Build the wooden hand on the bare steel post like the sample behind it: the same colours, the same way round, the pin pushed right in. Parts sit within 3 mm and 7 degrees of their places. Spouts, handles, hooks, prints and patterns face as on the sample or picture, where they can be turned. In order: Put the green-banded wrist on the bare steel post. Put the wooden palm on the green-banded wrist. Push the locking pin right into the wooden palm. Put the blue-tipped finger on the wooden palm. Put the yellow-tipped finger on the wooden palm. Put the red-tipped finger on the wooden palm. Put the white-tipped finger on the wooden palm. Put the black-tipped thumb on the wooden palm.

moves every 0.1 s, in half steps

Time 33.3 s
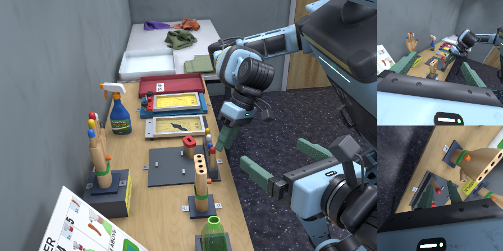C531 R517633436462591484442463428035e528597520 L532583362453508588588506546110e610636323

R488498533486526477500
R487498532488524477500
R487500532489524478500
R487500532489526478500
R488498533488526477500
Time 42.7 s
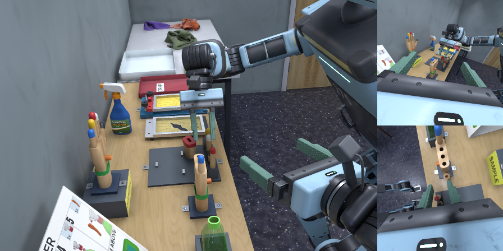C531 R506624435504583444400500493034e534607531 L532583362453508588588506546110e610636323

R509530598482500497500
R511530597480500498500
R511528596483500499500
R509526590485500499500
R507522571487500498500
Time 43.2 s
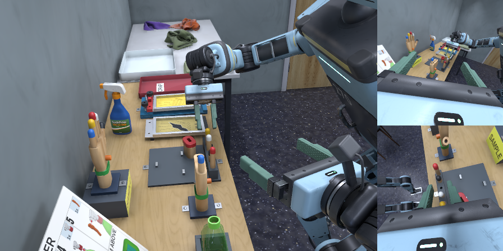C531 R509632461504572431400500494034e554613557 L532583362453508588588506546110e610636323

R506516551491500499500
R502508527496498499500
R501504508
hold
R500500500
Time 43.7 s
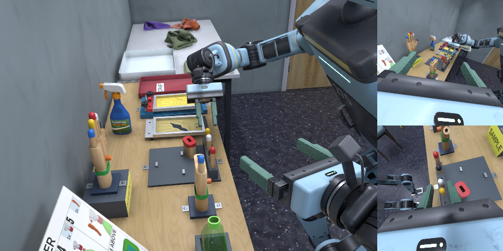C531 R510634468505569428400500493034e560614562 L532583362453508588588506546110e610636323

hold
hold
R500508500
R500518500
R500530500
R500538500
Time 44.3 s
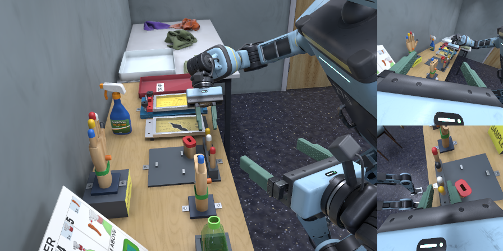C531 R510639468505569428400500493034e560615562 L532583362453508588588506546110e610636323

R500532500
R500522500500502500478
R500512500
R500506500500500500500
R500504500
R500504500500500500495
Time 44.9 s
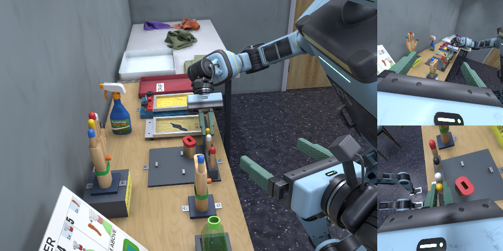C531 R510643468505569427400500494015e562617562 L532583362453508588588506546110e610636323

hold
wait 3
R500492500
R500476500
R500448500
R499426496
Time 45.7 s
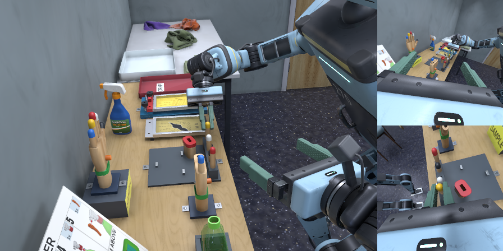C531 R510635468505569427400500494015e561615562 L532583362453508588588506546110e610636323

R498416480
R495414460
R492426437
R491440421
R489456411
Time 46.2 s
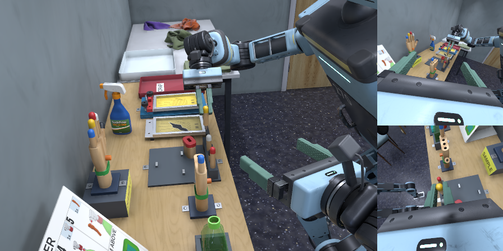C531 R508615453505569428400500493015e547609552 L532583362453508588588506546110e610636323

R489468404
R488476401
R488480401
R490484400
R490486400498502501500
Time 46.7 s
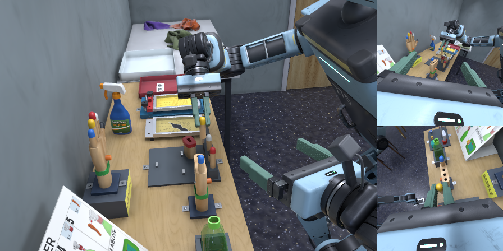C531 R505610425505569428400500493015e534606530 L532583362453508588588506546110e610636322

R489488403
R489494411
R493504433
R494512458
R496512480
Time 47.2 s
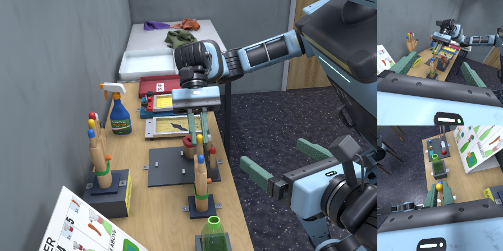C531 R502610407504568427400500494015e529604512 L532583362453508588588506546110e610636322

hold
hold
R501500502
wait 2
R500506500499500498500
R502510499
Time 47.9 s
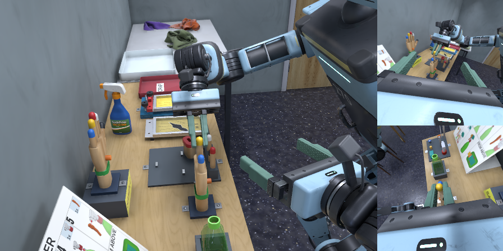C531 R502611406505568427400501494015e529604511 L532583362453508588588506546110e610636323

R502514499
R500516500
R500522500
R500528500503500501500
R500534500504500501500
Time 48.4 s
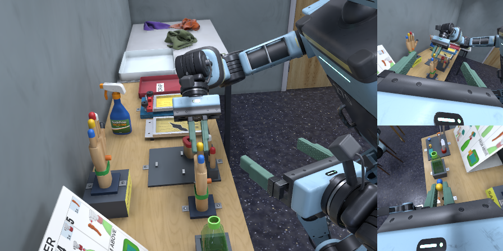C531 R503615406504568427400500494015e530607512 L532583362453508588588506546110e610636323

R499534498506500500500
hold
R500524500
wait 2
R500516500504500499500
R500508500501500497500
R500500500
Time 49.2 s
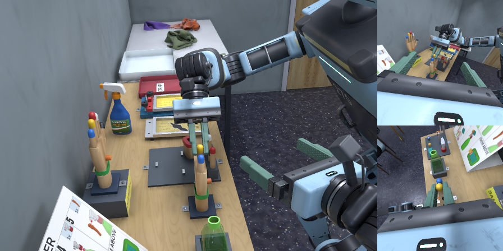C531 R502616406504568427400500494015e530607512 L532583362453508588588506546110e610636323

R500494500499500498500
R500492500
hold
hold
R500504500
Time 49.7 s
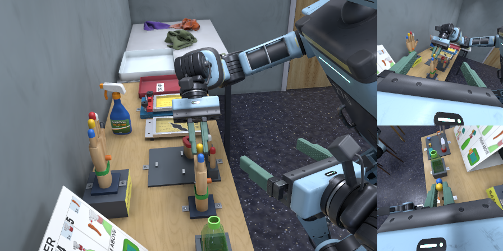C531 R502616406505568427400501494015e530607512 L532583362453508588588506546110e610636323

R500512500503500501500
R500514500
R500510500502500499521
R500506500
R500498500497500499500
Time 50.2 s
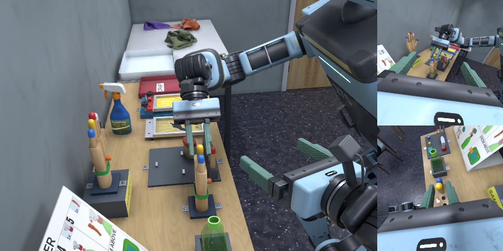C531 R502617406505569428400501494035e530607511 L532583362453508588588506546110e610636323

R501492502
hold
hold
hold
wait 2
R499492504
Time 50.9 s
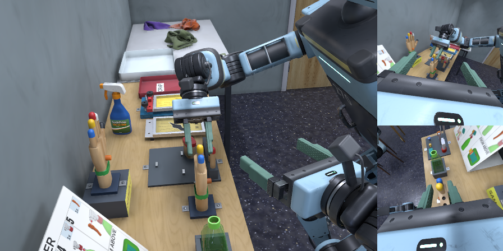C531 R502616407505568427400501494036e530607512 L532583362453508588588506546110e610636323

R499484511
R502484525
R507494540
R514516556
R519538565
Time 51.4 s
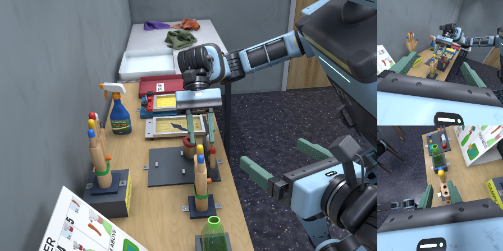C531 R505616417505568427400501494036e532608520 L532583362453508588588506546110e610636323

R522550573498498501500
R523552575
R521550571
R521546565
R516538549500500500500
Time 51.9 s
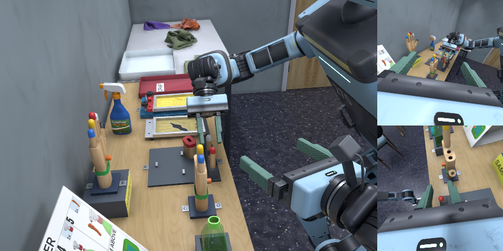C531 R511629436505567426400500494036e543617539 L532583362453508588588506546110e610636323

R511526534
R506514517
R502504506
hold
R500500500
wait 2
R500508500
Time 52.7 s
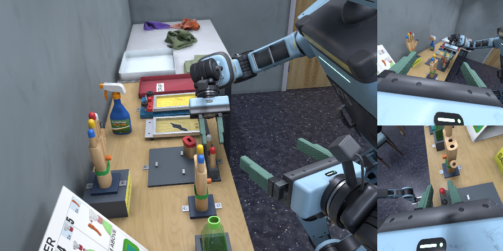C531 R512632439505567426400500494036e547618544 L532583362453508588588506546110e610636323

R500518500
R500530500
R498538501
R500534500
R500522500500500500476
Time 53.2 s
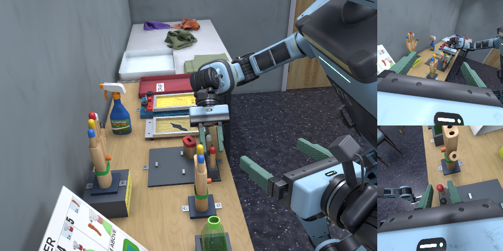C531 R512640439505567426400500494036e549621544 L532583362453508588588506546110e610636323

R500512500
R500508500
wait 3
R500504500500500500495
hold
hold
R500490500
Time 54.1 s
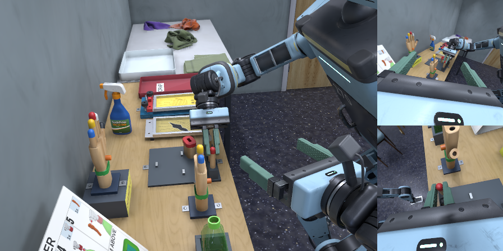C531 R512641439505567426400500494015e550622544 L532583362453508588588506546110e610636323

R500472500
R500440500
R499416496
R494404483
R489402466
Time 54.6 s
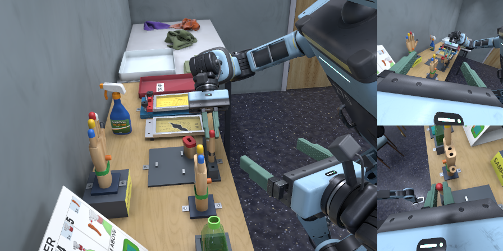C531 R511624438505567426400500494015e543615542 L532583362453508588588506546110e610636323

R481414443
R472432423
R469454411
R469472413
R477492432498502501500
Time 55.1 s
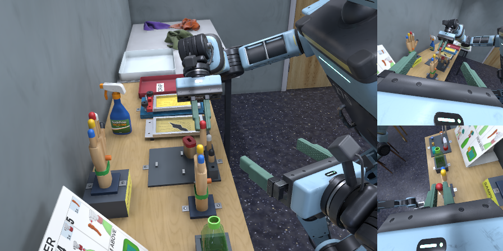C531 R504607418505567426400500493015e531605521 L532583362453508588588506546110e610636323

R485506454
R491510478
hold
R500502500
hold
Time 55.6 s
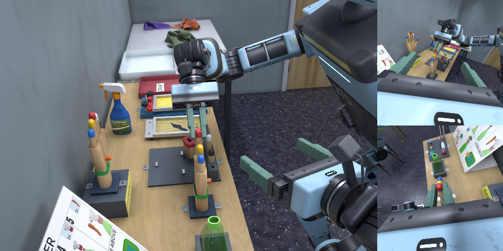C531 R502609411504566425400500494015e530604516 L532583362453508588588506546110e610636323

hold
R500504500
R500510500
R500514500
R500516500
R500522500502500499500
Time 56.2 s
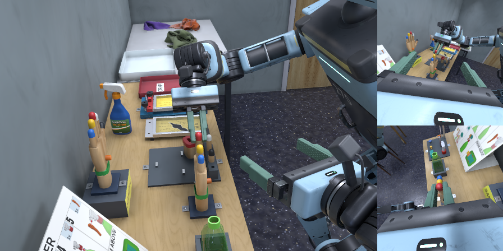C531 R502611411505566425400500494015e530606516 L532583362453508588588506546110e610636323

R500530500504500499500
R500532500
R500532500504500501500
hold
hold
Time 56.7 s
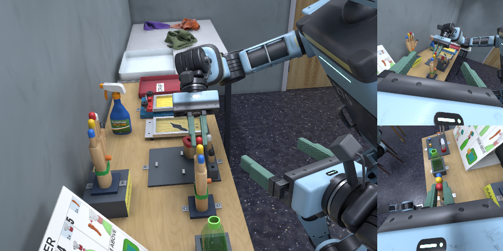C531 R502614411504567426400500494015e531607516 L532583362453508588588506546110e610636323

hold
R498518501
R498510501504500499500
R498502501501500497500
R500494500499500498500
R500492500
hold
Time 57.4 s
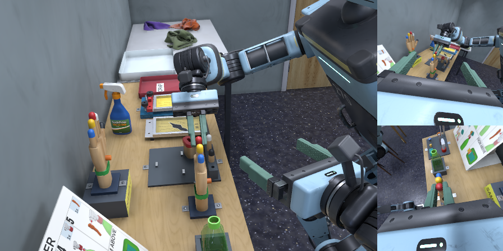C531 R502614411505567426400501494015e531607516 L532583362453508588588506546110e610636323

hold
R500506500
R500514500503500501500
hold
R500512500502500499520
